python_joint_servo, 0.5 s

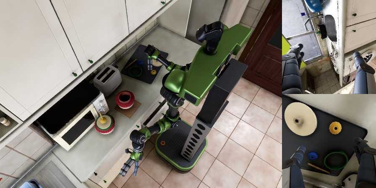R joints -13 16 103 -35 -98 -127, 567 -176 1006, -1 1 -100, -62 79 1, 126, tips 0 -72 145, 12 71 147, -12 71 147. L joints 79 -10 135 -25 -100 4, 66 669 1102, -23 91 -33, -24 -39 -89, 126, tips 0 75 145, 12 -74 147, -12 -74 147. Torso joints 709. Base. Camera -185 769 2382, 37 -39 -84, -77 -63 -5
right.servo_j([-0.219, 0.272, 1.801, -0.616, -1.708, -2.221])
right.gripper.move(0.126)
right.move_thumb(0.000, -0.072, 0.145)
right.move_index(0.012, 0.071, 0.147)
right.move_middle(-0.012, 0.071, 0.147)
left.servo_j([1.376, -0.169, 2.352, -0.433, -1.737, 0.074])
left.gripper.move(0.126)
left.move_thumb(0.000, 0.075, 0.145)
left.move_index(0.012, -0.074, 0.147)
left.move_middle(-0.012, -0.074, 0.147)
torso.move(0.709)
base.move(0.000, 0.000, 0.000)

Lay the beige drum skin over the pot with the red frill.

right.servo_j([0.023, 0.227, 1.747, -0.567, -1.547, -2.260])
